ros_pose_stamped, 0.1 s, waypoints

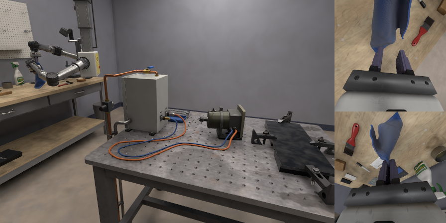R 525 76 278, 0 0 -100, 92 39 0, 4. L 485 202 173, 5 -76 -64, -100 -7 0, 34. Base. Camera -427 2515 443, -18 -93 -31, -98 19 0
right_pose: {position: {x: 0.5251, y: 0.0755, z: 0.2785}, orientation: {x: 0.550, y: 0.835, z: 0.000, w: 0.001}}
right_gripper: {position: 0.0044}
left_pose: {position: {x: 0.4848, y: 0.2021, z: 0.1730}, orientation: {x: 0.663, y: -0.618, z: 0.308, w: 0.289}}
left_gripper: {position: 0.0339}
base: {forward: 0.0000, left: 0.0000, turn_left: 0.000}

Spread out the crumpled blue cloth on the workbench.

right_pose: {position: {x: 0.5250, y: 0.0755, z: 0.2784}, orientation: {x: 0.552, y: 0.834, z: 0.000, w: 0.001}}
right_gripper: {position: 0.0000}
left_pose: {position: {x: 0.4455, y: 0.1656, z: 0.1632}, orientation: {x: 0.707, y: -0.567, z: 0.328, w: 0.265}}
base: {forward: 0.0003, left: -0.0004, turn_left: 0.000}
